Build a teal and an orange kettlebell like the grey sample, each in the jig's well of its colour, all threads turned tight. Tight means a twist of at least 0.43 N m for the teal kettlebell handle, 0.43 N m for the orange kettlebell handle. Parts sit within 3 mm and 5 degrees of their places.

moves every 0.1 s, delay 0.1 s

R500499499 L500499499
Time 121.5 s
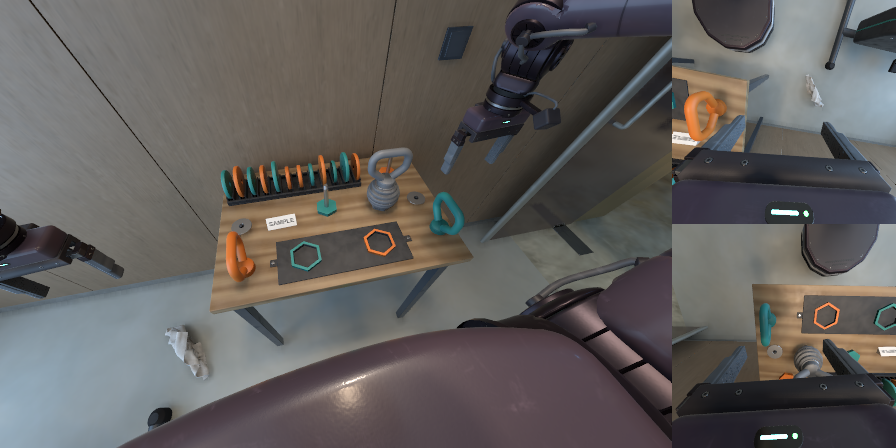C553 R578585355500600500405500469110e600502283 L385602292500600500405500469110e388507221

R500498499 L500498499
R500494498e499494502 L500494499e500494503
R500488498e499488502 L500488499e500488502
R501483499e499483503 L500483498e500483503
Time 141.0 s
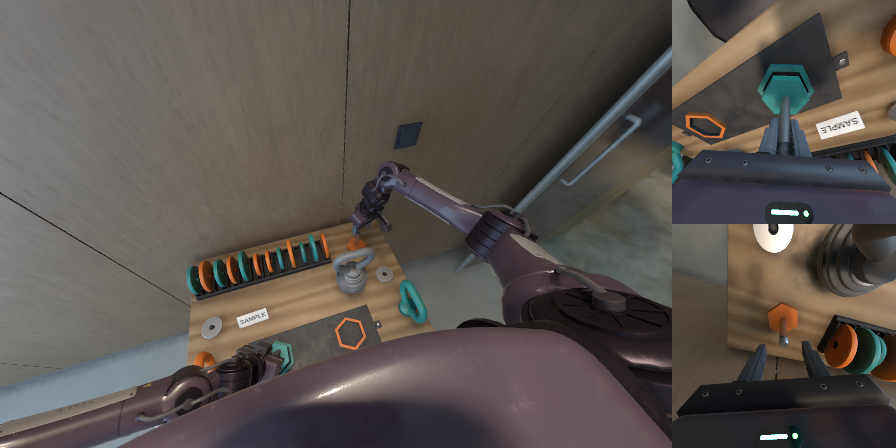C553 R525675375489598514421500439050e582593310 L457688275511593536404500529016e381587229

hold
hold
hold
hold
L502498498
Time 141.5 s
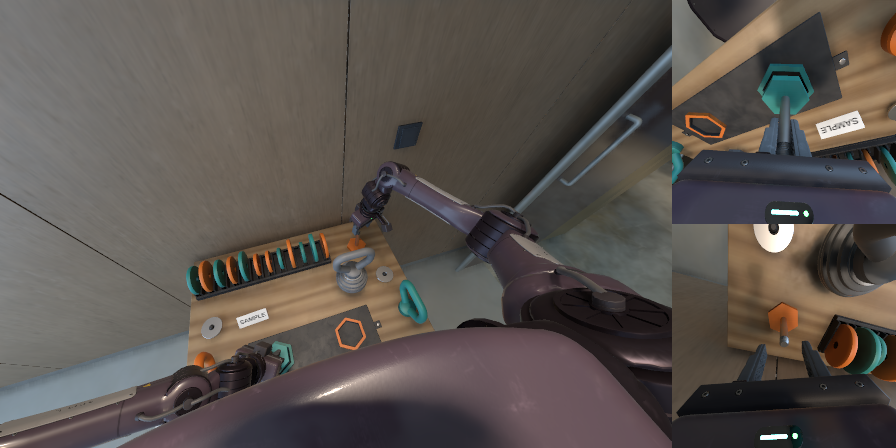C553 R525675375489598514421500439050e582593310 L457688275511593536404500529016e381587229

hold
L502498499
L501498499
hold
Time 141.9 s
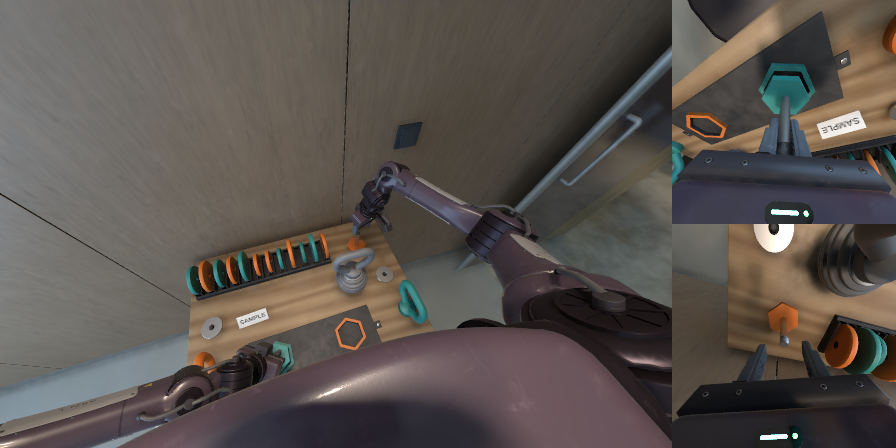C553 R525675375489598514421500439050e582593310 L458688275511593536404500529016e381587230

hold
R499510500 L499500498500500501500
R498522502 L499503498
R497528502 L499503499
R497527503 L499502499
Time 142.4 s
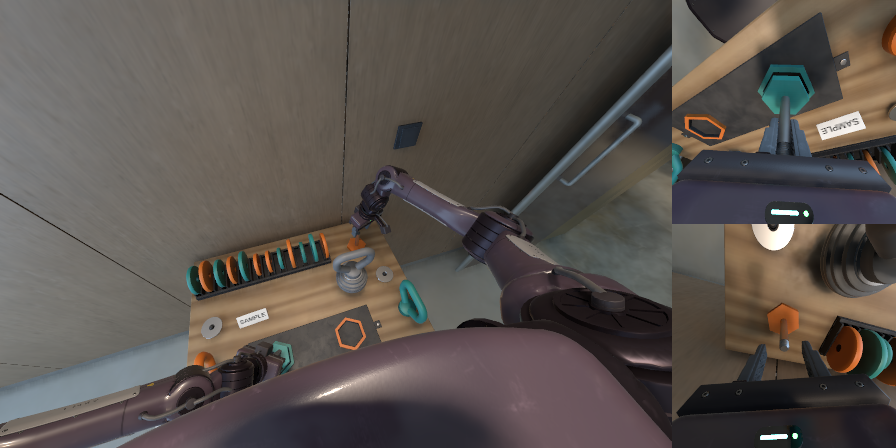C553 R525681376489598514421500439050e578596310 L457689275510593536404500529016e381588230

R498524502 L500502498
R499520502 L501502497
R499516501 L501502498
R499512500 L500502499
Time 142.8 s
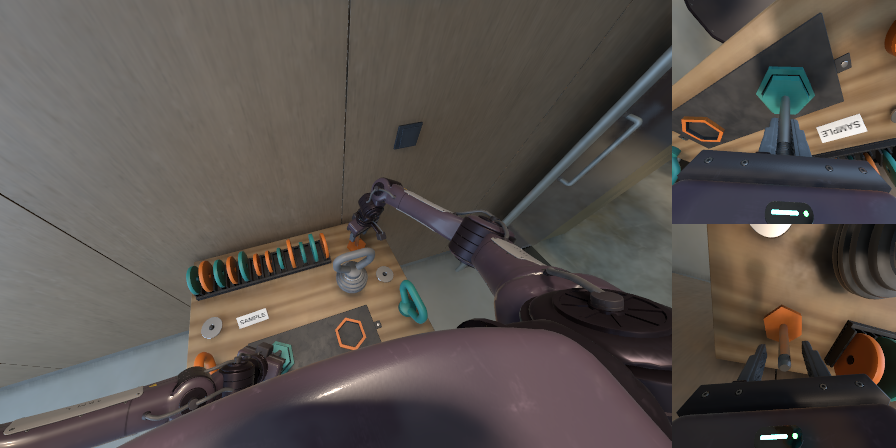C553 R524693377489598514421500439050e573598310 L457691275510593536404500529016e382589230

R500507499
hold
R500499499 L501498498
hold
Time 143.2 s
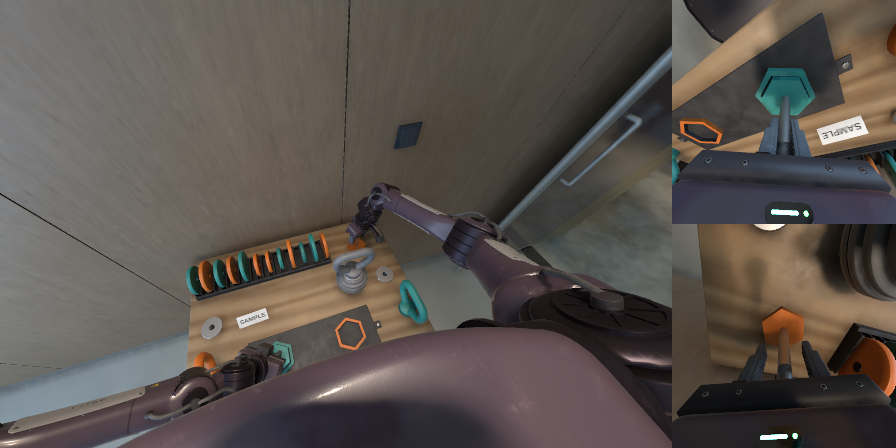C553 R523695378489598514421500439050e572599310 L457692275510593536404500529016e382589230

hold
hold
R500498499500500500460 L500498499
R500498499500500500460 L500501500501500500524
R501499498500500500460
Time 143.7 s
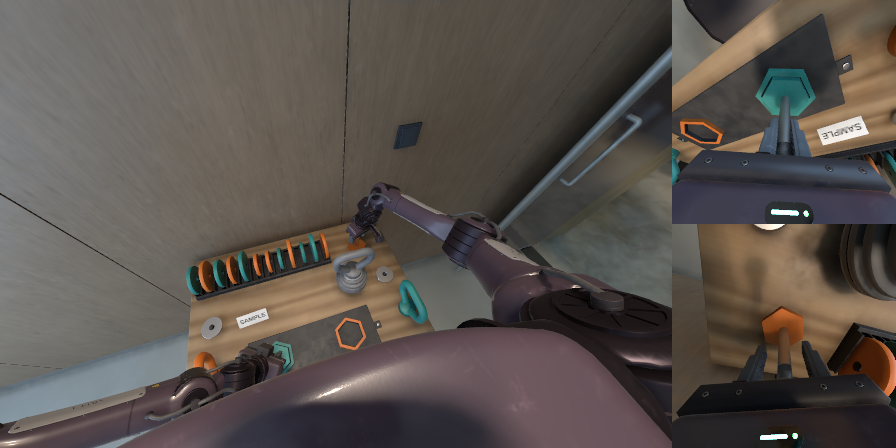C553 R523694378489598514421500439049e571598310 L457692275510593536404499529016e382590230

hold
R501499499500500500465
L500500498
hold
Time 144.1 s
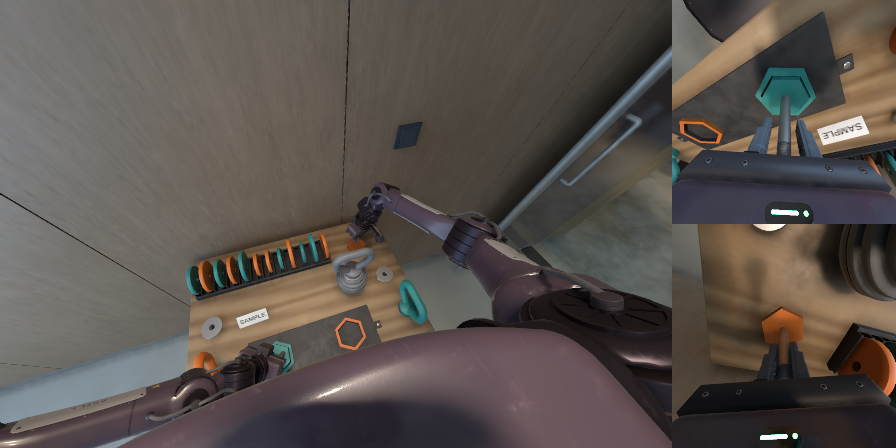C553 R523695378489598514421500439016e571599311 L457692276510592537404499529040e382590230

R500496499 L500498499
R501483499 L500488499
R504467497500501500500 L500478499
R511456492501502501500 L500471498
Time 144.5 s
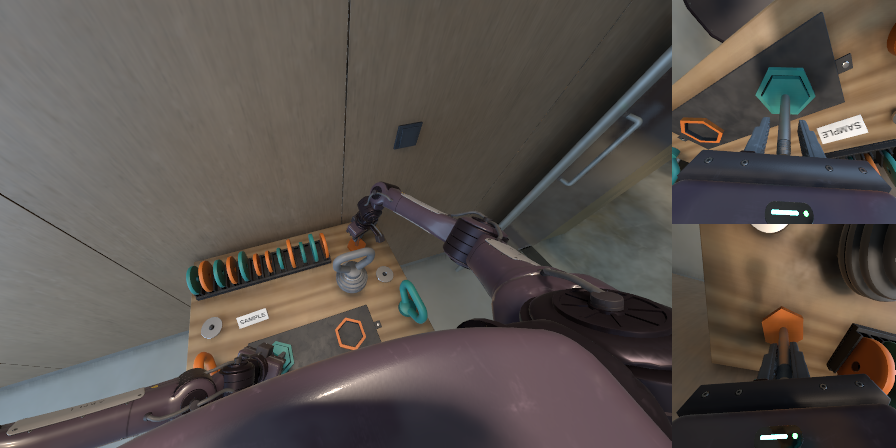C553 R524690377490599513420500439016e575597310 L457689275510592537404499529040e381587228

R521454484500503501500 L500468497500500500490e493485496
R531460477499504501500 L500472499500499500500
R535470472499504501500 L499481502
R535478466499504501500 L496488512500497500500
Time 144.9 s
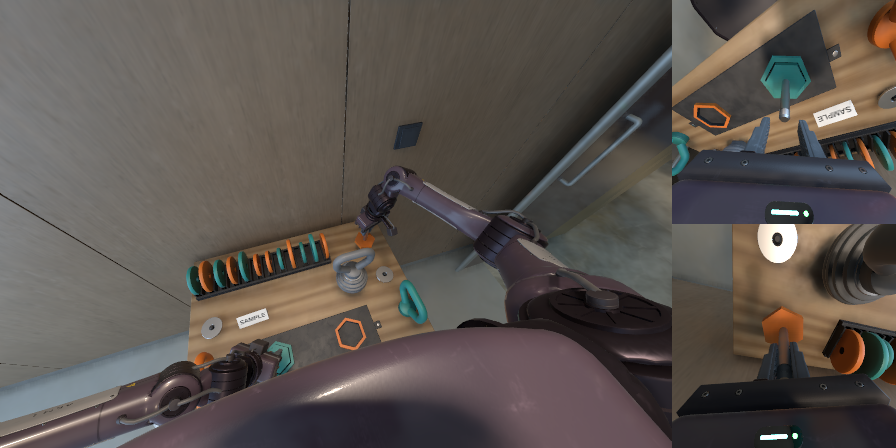C553 R536673368489599513417499444016e592593304 L457676276510592537404499528030e378582227

R531481461499504501500e541483477 L491492521501495499500
R524484455499504501500e537480477 L488494528501495499500
R515485451499504500500e532480477 L485494533501494499500
R504486448500504500500e523482481 L485494536501493498500
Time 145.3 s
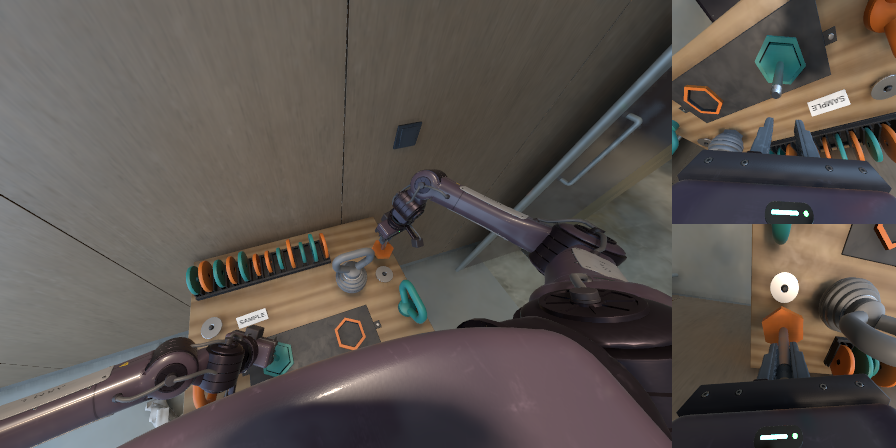C553 R546667352489599513414497449016e609584293 L453673286508592538402500521030e378582230

R494488448500504500500e518485485 L485496536501493498500
R486493448500505500500 L484497536502493499500
R479497451500505500500 L484497536502492499500
R474501453500504500500 L484497536501490499500e506502519
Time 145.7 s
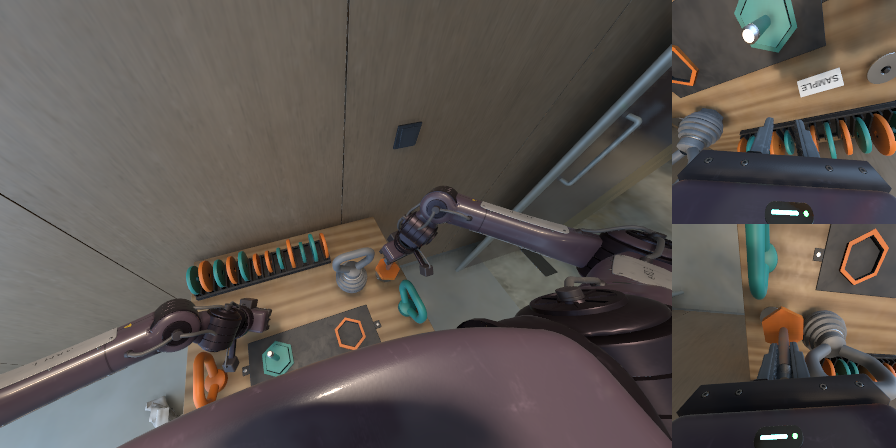C553 R541664328491599514410498456016e614581288 L446671305506591541400502509030e379582236

R470505456500504500500 L484499536501488500500e508503521
R467510459500504500500 L483501536501487500500e510505521
R466514462500504500500e473533506 L483503534500487501500
R467519463500505500500e471530508 L483504535500488501500
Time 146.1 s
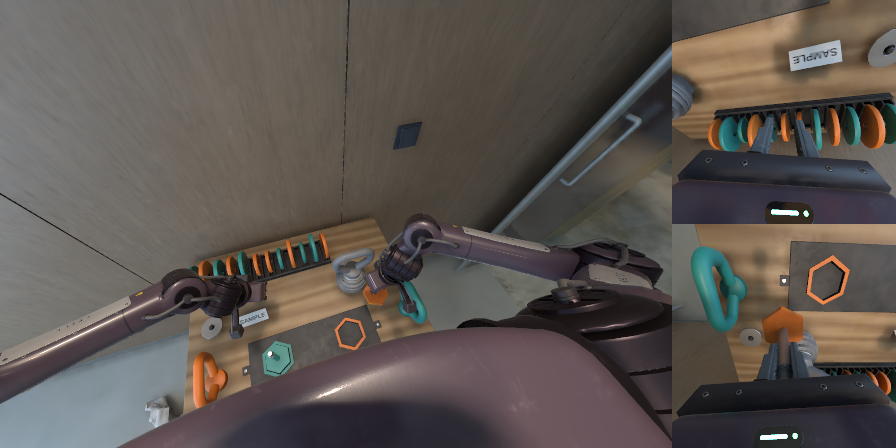C553 R529668312492598515408499461016e606593289 L439672320499591542400503492030e383584245

R469523466500504500500e471528503 L484505534500490501500
R472528468500503499500e475529496 L485507532500491501500
R478531470500503499500e481525488 L487508529500491502500
R486528475500502500500e492515488 L490508522500493501500
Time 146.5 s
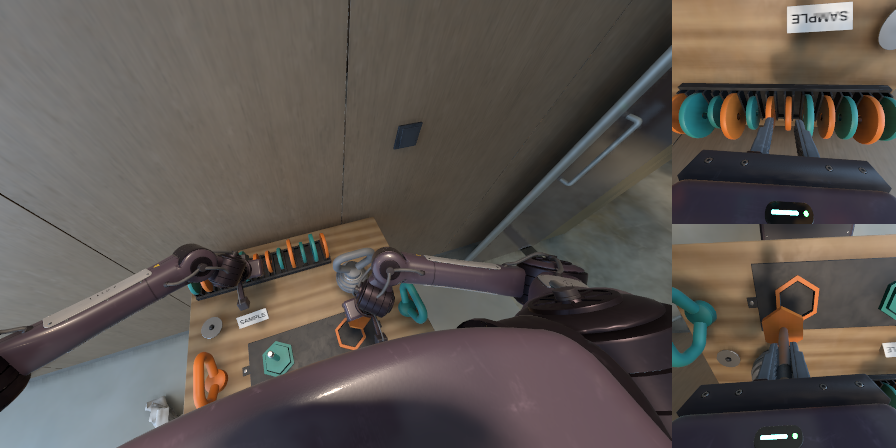C553 R515682296495598517406500467016e596605287 L432675337490591541403501475030e390587254

R494522482 L494507514500495501500
R499511491500501500500 L497504506
hold
hold
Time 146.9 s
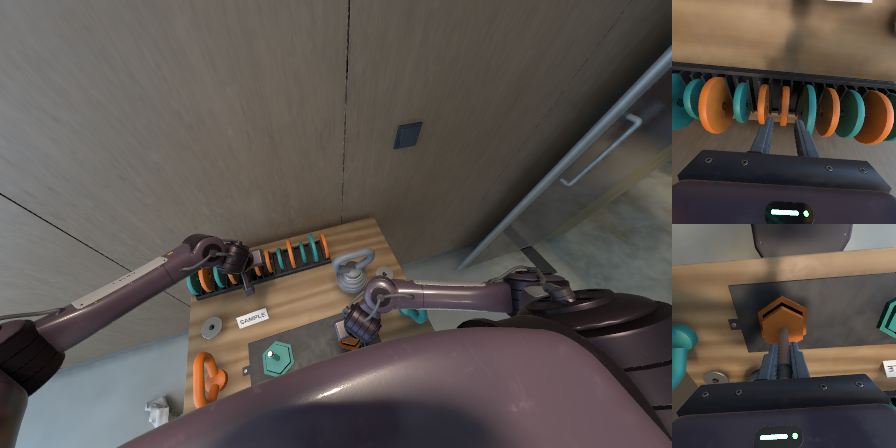C553 R513688292495598517405501469016e595607285 L430678341487591540405500470030e392588257

hold
hold
hold
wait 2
R501499499 L500499499
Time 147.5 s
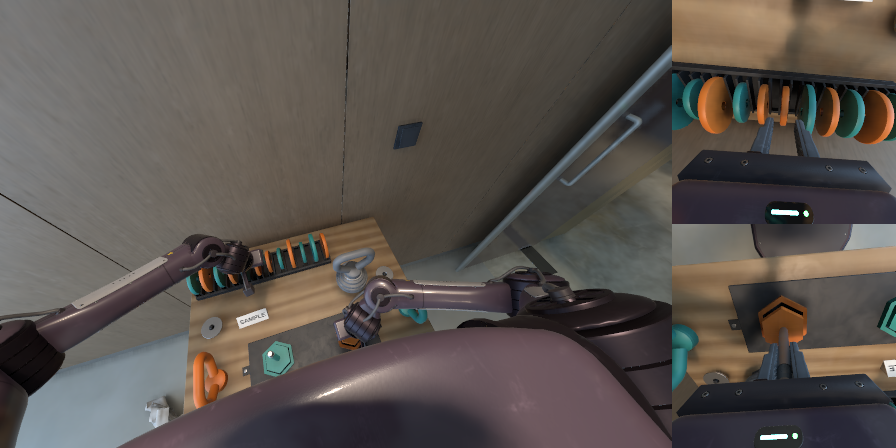C553 R513688292495598517405500469016e596607285 L430678341487591540405500470030e392588257

hold
hold
hold
R500501499500500501500 L498508503
R500503498 L496517507501499500500
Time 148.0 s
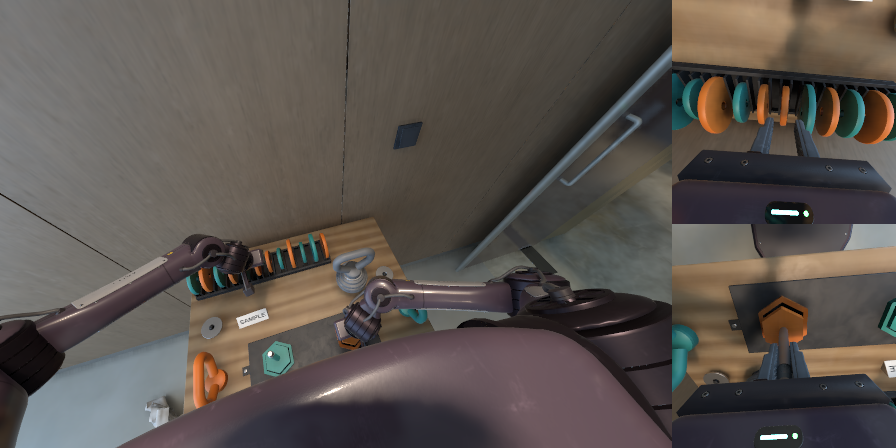C553 R514689292495598517405500469016e596606286 L430678341487591540405500470030e393589257

R501503498 L497522508
R501502498 L497522509
R501502499 L497519508
R501502499 L498515506
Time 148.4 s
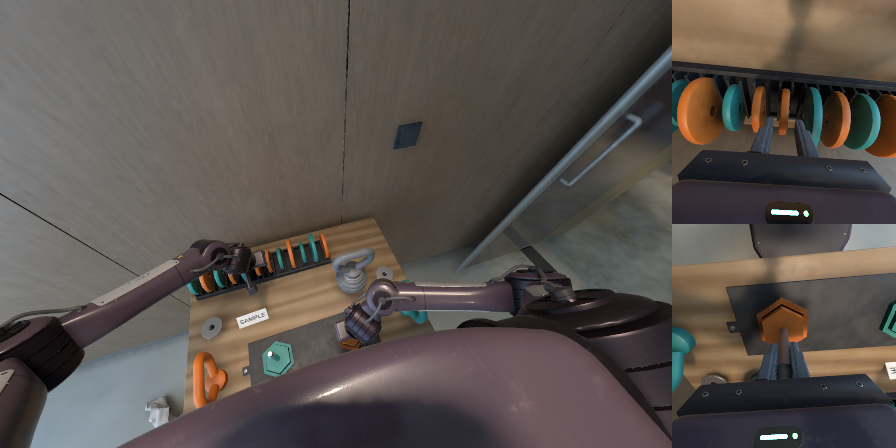C553 R514691292494598516405500469016e596606286 L428688346487591540405500469030e398592260

R500503498 L498512504
R500503498 L499509503
R500500499 L499505501
hold
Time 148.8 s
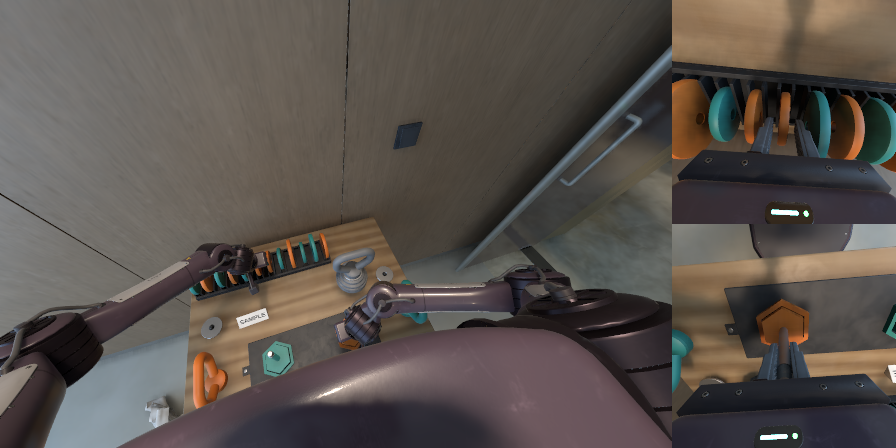C553 R514693292494598516405500469016e596606286 L428693348487591540405500470030e400594261

hold
L500498499
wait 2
R500499499 L500499499500500500470
R500502499501500500524
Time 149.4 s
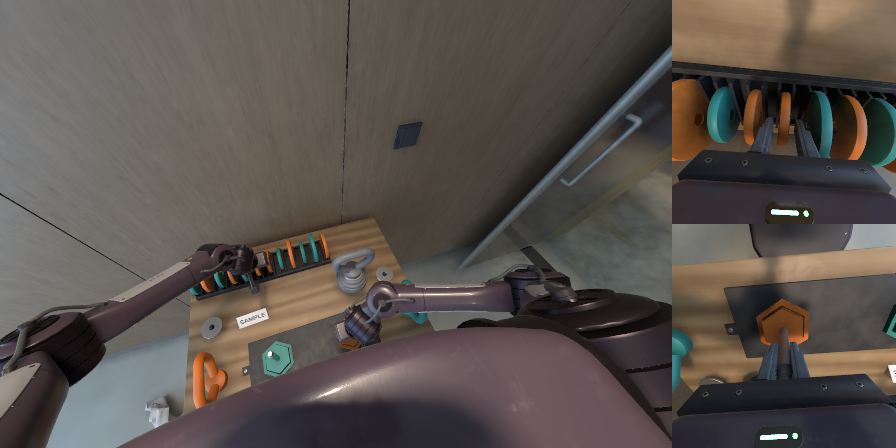C553 R514693292494598517405500469016e596606286 L427693348487591540405500470030e400594261

hold
hold
hold
hold
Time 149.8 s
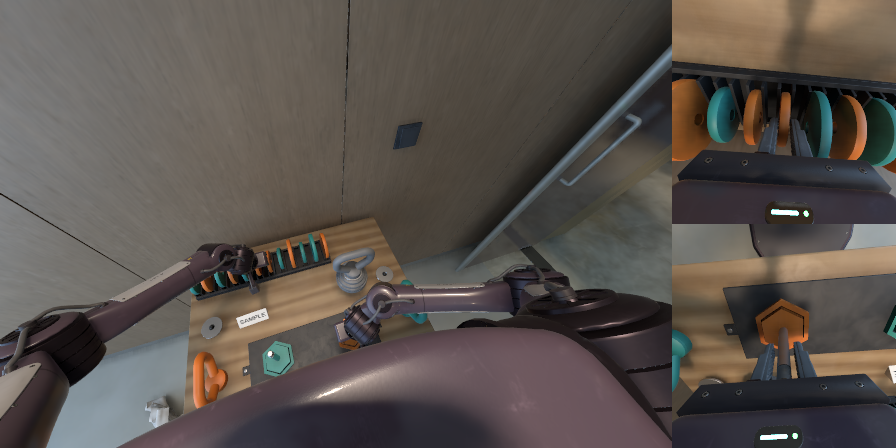C553 R513693292494598517405500469040e596606286 L427693348487590541405500470014e400594262

R501500499
R501498499 L500497499
R500489499 L500485499e495493502
R500478498 L500471499500500499500e490488500
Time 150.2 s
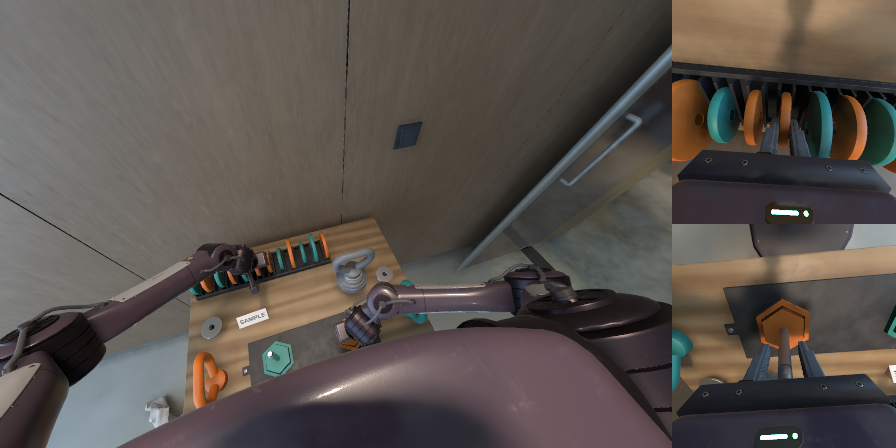C553 R514691292494598517405500469040e597606286 L428691347487591540405500470014e399593261

R500471498 L500463500502500498500e487487496
R500468498500500500490e491510494 L502462496503499496500e485488491
R500473500e488511497 L506464487505498491500e478490480
R498480503501500500500 L508468478507498486500e473490467
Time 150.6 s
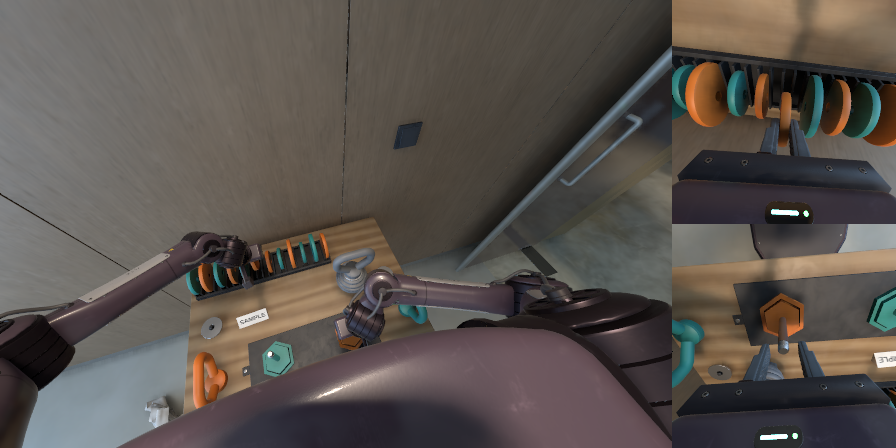C553 R514678292493598517405499468040e595609283 L429676345494590543406509468014e391588256

R492487510502500501500 L511473468508498484500e472491457
R486491517504499502500 L514476461508497483500e476491454
R480493523504497502500 L517480457507497483500e479490452
R477494528504497503500 L520482455508498484500e484488453
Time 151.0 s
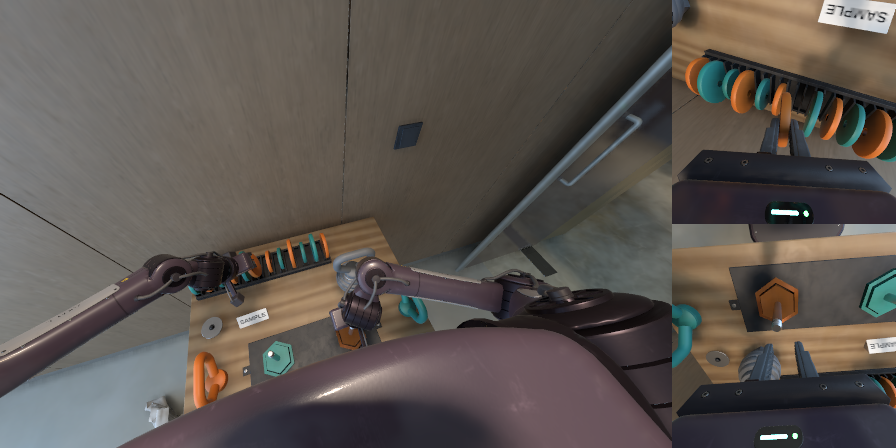C553 R506673301490597522406498466030e590611286 L435666327516582554414538467014e380583236

R474494529504497503500 L524485455508498484500e488488455
R473494528504497503500 L528486455508497483500e492487460
R472493527504498503500 L532488457507497483500
R472492526505499503500 L536489461508498484500
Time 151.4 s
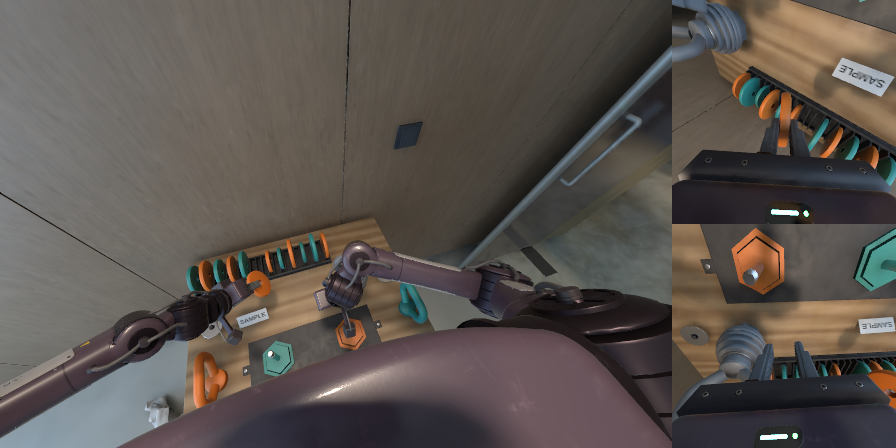C553 R496672312486595526407497463030e581612292 L446661310531572563426559469014e376578217

R472492526505500502500 L541491466508498484500
R474492528504501501500 L545492470508497484500
R477492531504502501500 L548494475508497483500
R480493533504502501500 L549497477508498483500
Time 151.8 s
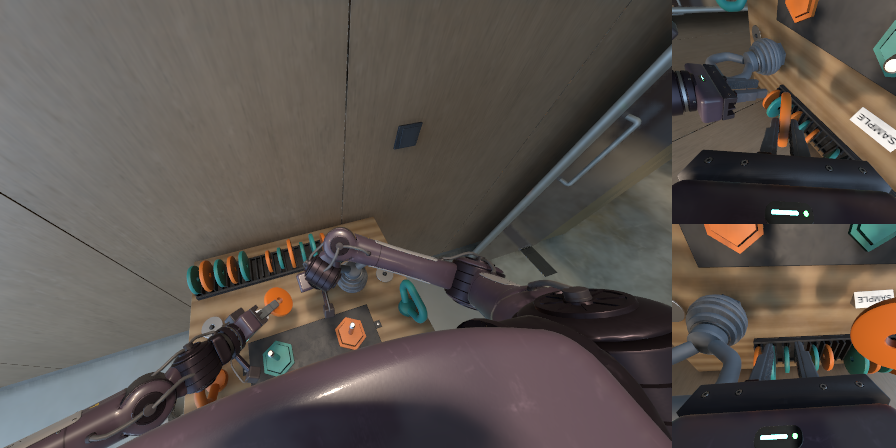C553 R483668328485593533407497464030e571612297 L468658296546552572447581475014e379584212

R484495534504503500500e483492516 L549499478509498484500
R486497534503503500500e484490517 L547502479509498484500
R487502535503503500500e486489516 L545504479508498484500
R488508534503502500500 L543506480508498484500
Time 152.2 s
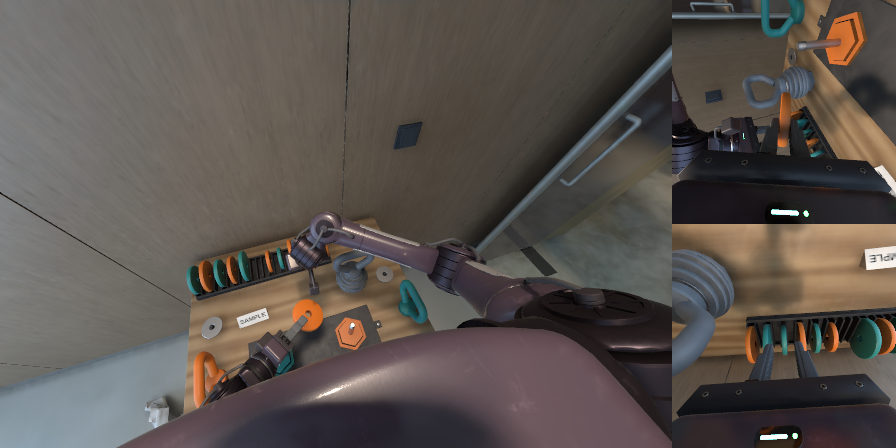C553 R476668341486592538405499468030e563608304 L485660288552533578466593484014e388599210

R491514530502502500500 L541510483509498484500
R493518524502502500500 L540514486509498484500e540537500
R496517517 L539519494508498485500e546536503
R498514510 L537522503507498486500e551533504
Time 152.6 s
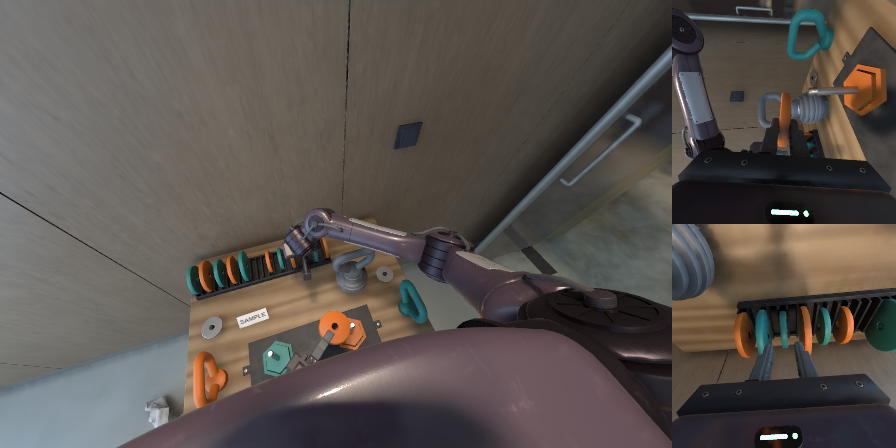C553 R472676353488591540405501470030e558605308 L505668283555507583492600497014e406616210

R500508503 L529520511505499490500
R501502500 L519516513502500495500
L508508508501500498500
hold
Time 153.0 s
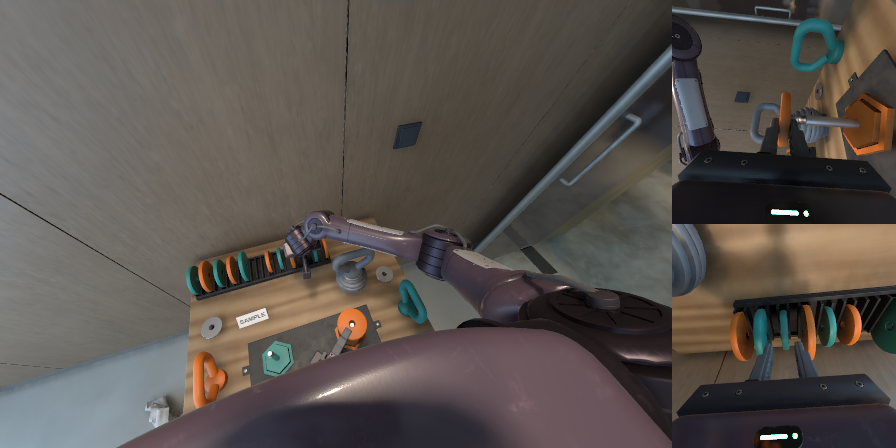C553 R472678354488591540405500470030e557605308 L511674287554501584499600499014e420623211

L499498499
hold
hold
hold
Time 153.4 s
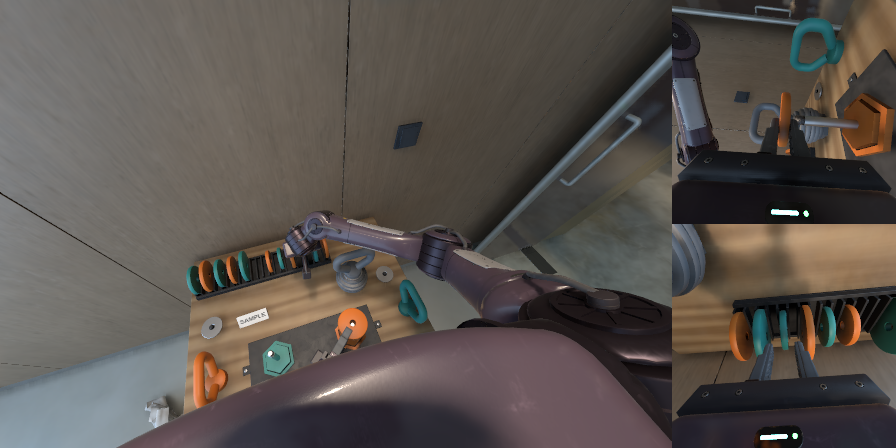C553 R472678354488591540405500470030e558605308 L511674287554501584499600499014e420623212

hold
R499508504500500501500 L500501499502500499500
R497517508 L500503498
R496521510 L500503498502500499500
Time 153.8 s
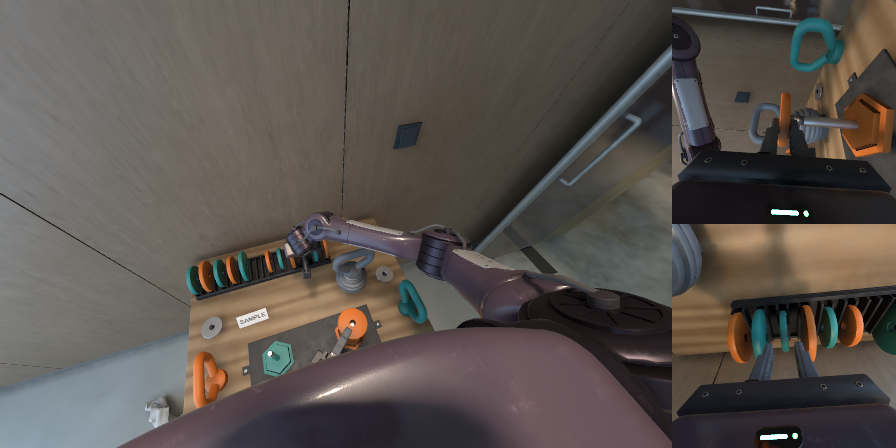C553 R471682356487591540405500470030e556605308 L511675287554500584500600500014e421623212

R496522510 L500503499
R497519508 L500503499
R498514506 L501503499
R499511504 L501502499
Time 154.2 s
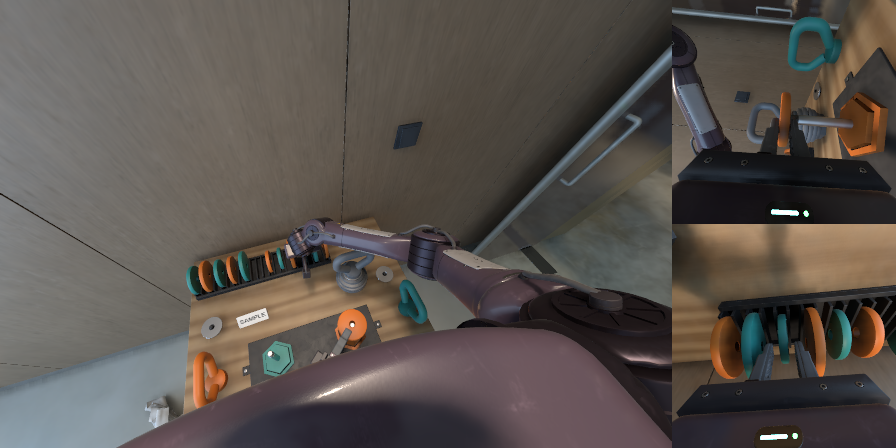C553 R470690360487591540405500470030e552605308 L511677287554499584500600501014e423624211

R500509504 L501502498
R500505502
L500499499
hold
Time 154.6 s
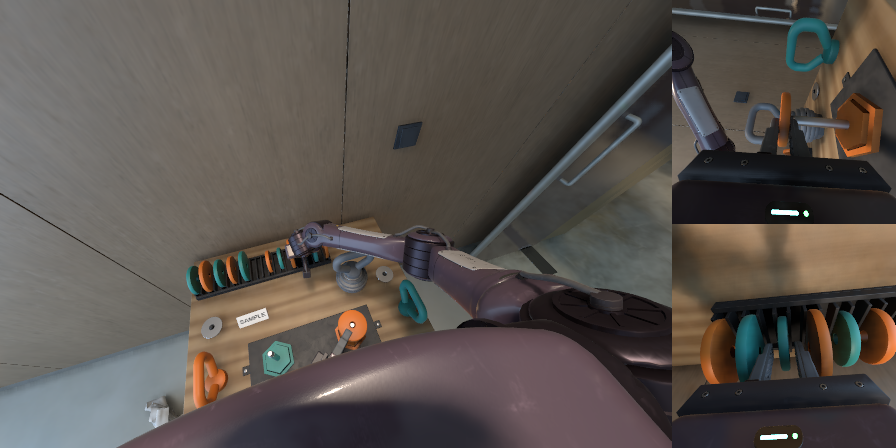C553 R470693362487591540405500470030e550605308 L511678287554499584500600501014e423624211

hold
R500499499500500500470 L500511499500500500540
L500523499500500500540
L501525499501500499540
L501521499501500499540
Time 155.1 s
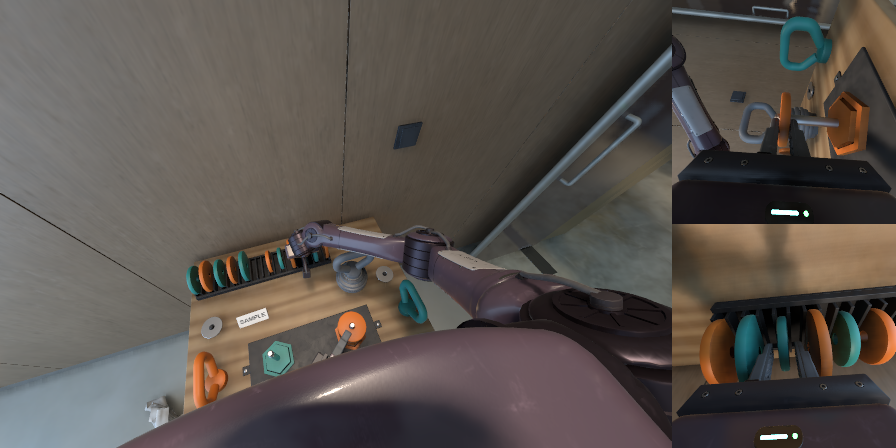C553 R470693362487591540405500470014e550605308 L511687287555499584500600501018e430626211

L500512499500499500540
L500503499500499500540
L500499499501500500540
L500499499501500500527
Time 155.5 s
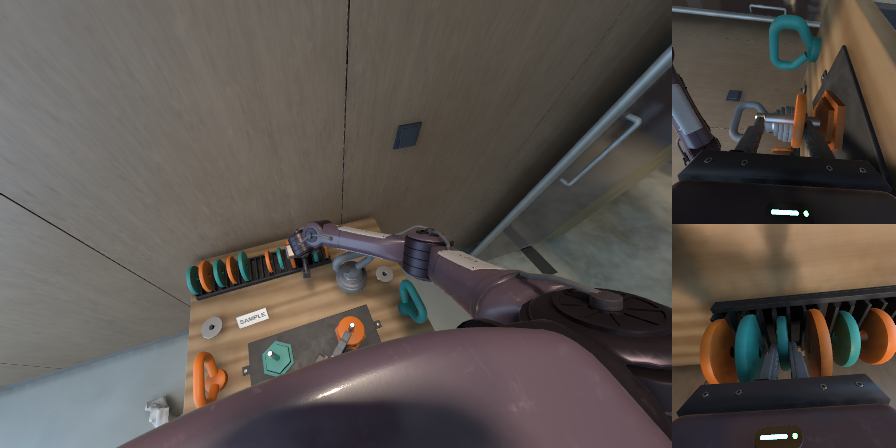C553 R470693362487591540405500470014e549605308 L511690287554499584500600500071e434627211

hold
L499498498
L494498489
R501497499 L487499480500500500460e489497493
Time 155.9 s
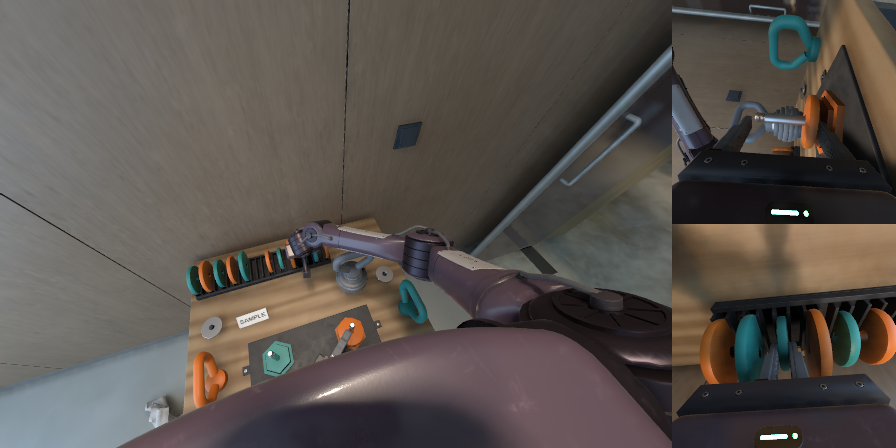C553 R469693361487591540405500470014e549605308 L511690286554499584500600501091e433627210

R501486498 L484499475500500500460
R500473498e507494506 L484498478500500501460
R499463499e508492507 L484491487498501506500
R500460498500500502500e510495505 L481484499495501512500
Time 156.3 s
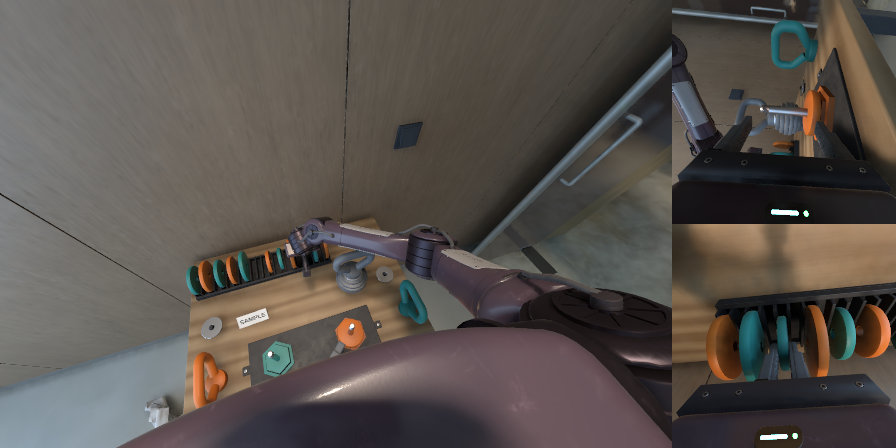C553 R470686361487591540405500470014e553603309 L505689278554501584498600500089e424624207

R502456495499501507500e520498502 L475476506493500515460
R504454489499501511500e529500498 L470470509493500516462
R509456479499502514500e538502493 L467466512494501516500
R513460472498502516500 L465465513494501516500
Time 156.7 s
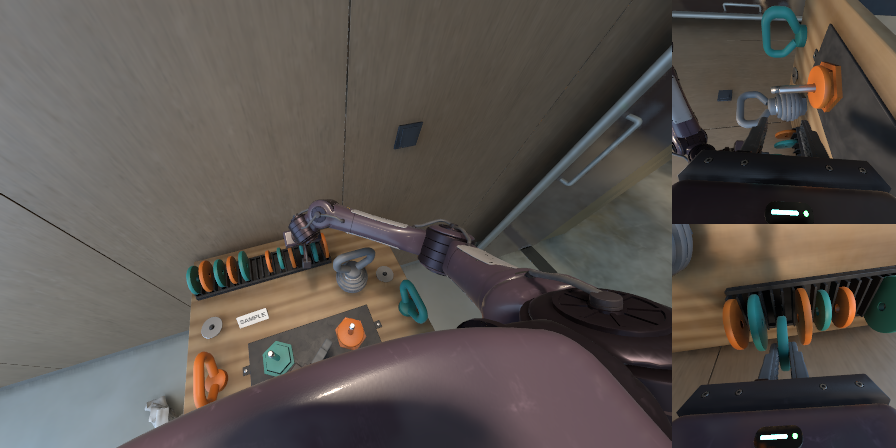C553 R472668357477589538405488471014e566603308 L492678281552522583475596490032e400611209

R514466467498501517500 L463466514493501516500
R513472464498502518500 L462469516493501516500
R511477462497502518500 L459475519493501517500
R509478461497502518500e543492477 L456481521493501517500
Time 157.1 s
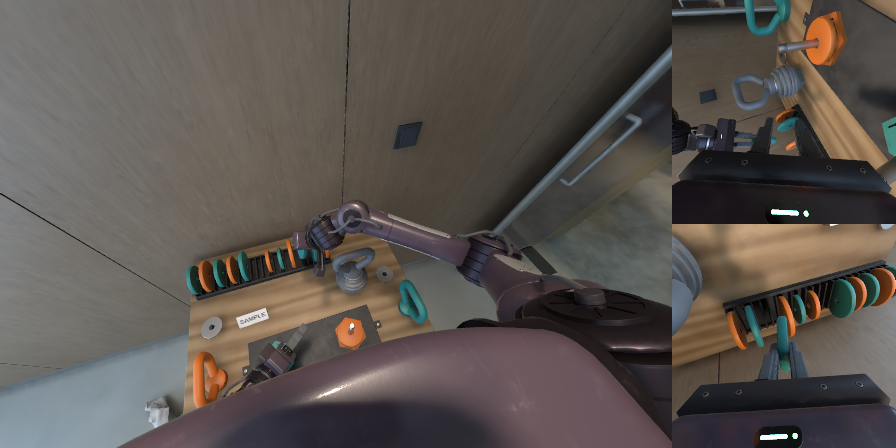C553 R477655343456582536411463475014e586603299 L475664288544543578452585480030e383592210

R505480459498502517500e539490477 L453489523493501516500
R501483456498502517500e533492476 L452496523492502516500
R495485455497502518500e526496475 L451501524491502516500
R491488454497501518500e519499474 L451504525492502515500
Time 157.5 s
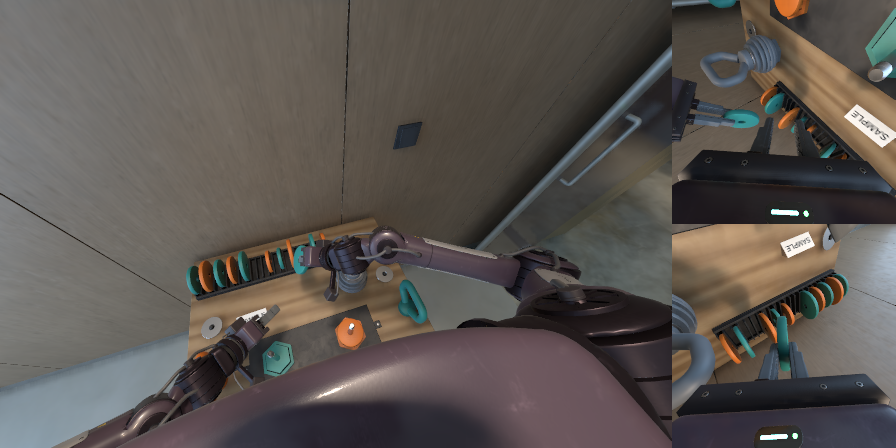C553 R478648325437570535423440480014e601600288 L454660299533562571431567473030e376578211

R489493454497502517500e513504474 L451506525492503515500
R490499456497503517500 L451507525491503516500
R492503457497502518500 L451506525490503516500
R495507458497502518500 L452506525490503515500
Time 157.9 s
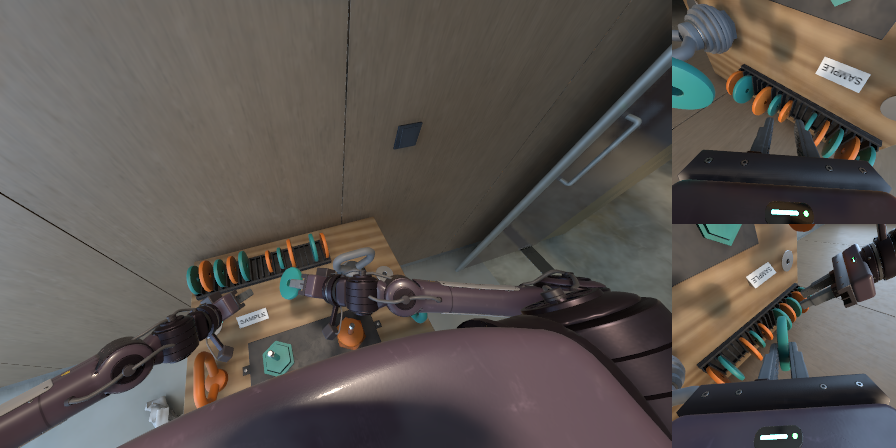C553 R473647305422553534440421485014e606603276 L432663311519577561417545469030e375575216

R497512459497503517500 L453508525490503516500
R498514460497503517500 L454510525490503516500e503506532
R499516462497503517500 L456513526491503516500e506507536
R499519464497502518500 L460516526491503516500
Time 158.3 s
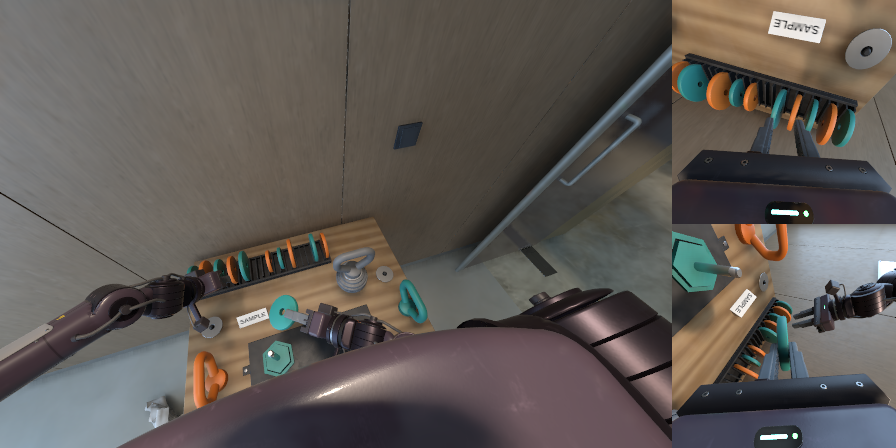C553 R472654286412530535465407492014e605608263 L408668325499588547407516468030e376577229

R496522466497502518500 L471519520493503513500
R493525469496502517500 L483518514495502509500
R487528475497502516500 L493511506
R482530482497502514500 L498502501500500502500
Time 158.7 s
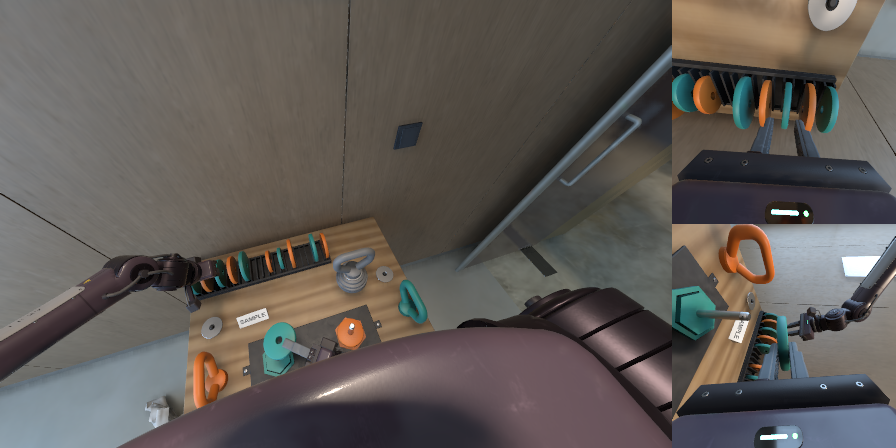C553 R468666273408509538489401498014e595616252 L398676331488591540404501471030e380581238

R480524493498501510500
R482517500499500506500
R491508503500500503500
hold
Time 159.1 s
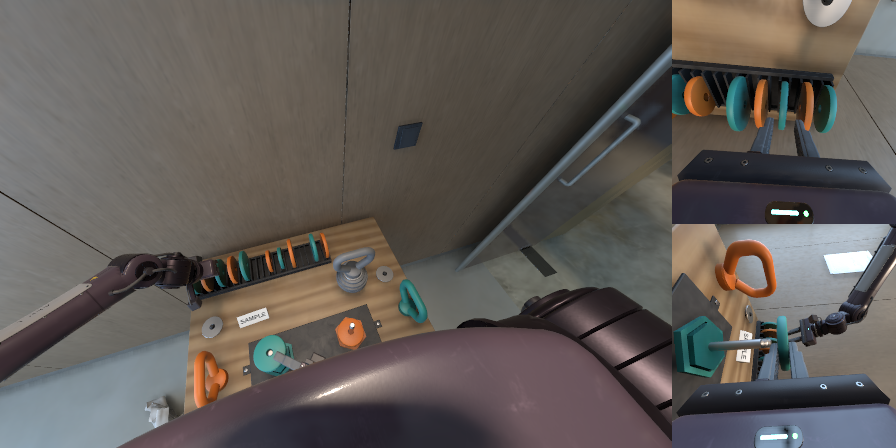C553 R461675272408501538499400500014e583622248 L398676332488591541404500470030e381581239

R502498500
hold
hold
L501499499
